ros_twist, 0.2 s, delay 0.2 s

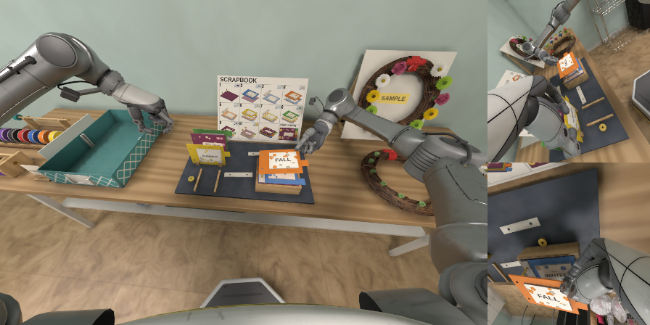R 581 -234 131, -59 80 -12, -2 -16 -99, 0, tips 18 45 133, 18 58 135, 7 49 68, -11 46 61. L 561 240 247, 1 0 -100, -3 100 0, 15, tips 16 -29 122, 18 -73 124, 7 -47 80, -11 -43 72. Base. Head -3 48. Camera 135 -4 569, 67 -3 -75, -5 -100 0

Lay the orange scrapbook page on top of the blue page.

right_twist: {linear: {x: -0.006, y: -0.007, z: -0.055}, angular: {x: 0.18, y: -0.09, z: 0.00}}
right_gripper: {position: 0.000}
right_thumb: {thumb_x: 0.000, thumb_y: 0.000, thumb_z: 0.000}
right_index: {index_x: 0.000, index_y: 0.000, index_z: 0.000}
right_middle: {middle_x: 0.000, middle_y: 0.000, middle_z: 0.000}
right_ring: {ring_x: 0.000, ring_y: 0.000, ring_z: 0.000}
left_twist: {linear: {x: 0.000, y: 0.000, z: 0.000}, angular: {x: 0.00, y: 0.00, z: 0.00}}
left_gripper: {position: 0.015}
left_thumb: {thumb_x: 0.000, thumb_y: 0.000, thumb_z: 0.000}
left_index: {index_x: 0.000, index_y: 0.000, index_z: 0.000}
left_middle: {middle_x: 0.000, middle_y: 0.000, middle_z: 0.000}
left_ring: {ring_x: 0.000, ring_y: 0.000, ring_z: 0.000}
cmd_vel: {linear: {x: 0.000, y: 0.000}, angular: {z: 0.00}}
head: {pan: 0.00, tilt: 0.00}
